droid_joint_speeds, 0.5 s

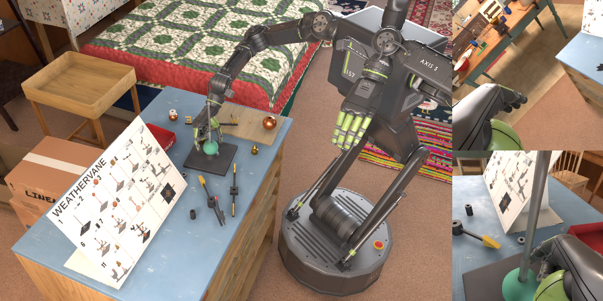R joints 25 62 -40 102 58 -38 50, 508 -279 65, 8 48 -87, 99 -15 1, 46, tips 15 6 124, 15 90 126, 6 44 74, -10 40 66, -22 39 60. L joints 125 49 -88 128 89 -102 94, 383 179 390, 0 0 -100, -95 -31 0, 96, tips 15 12 123, 21 -106 124, 4 -106 125, -13 -107 122, -28 -104 102. Torso joints 428. Base. Camera 1077 639 1059, -42 -59 -69, -81 58 -1

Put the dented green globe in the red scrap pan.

[-0.02, -0.03, -0.01, -0.02, -0.03, 0.02, 0.00, 0.65, 0.000, 0.010, 0.000, 0.000, -0.013, 0.000, 0.000, 0.000, 0.000, 0.000, 0.000, 0.000, 0.000, 0.000, 0.000, 0.00, 0.00, 0.00, 0.00, 0.00, 0.00, 0.00, 0.00, 0.000, 0.000, 0.000, 0.000, 0.000, 0.000, 0.000, 0.000, 0.000, 0.000, 0.000, 0.000, 0.000, 0.000, 0.000, 0.000, 0.000, 0.000, 0.000]
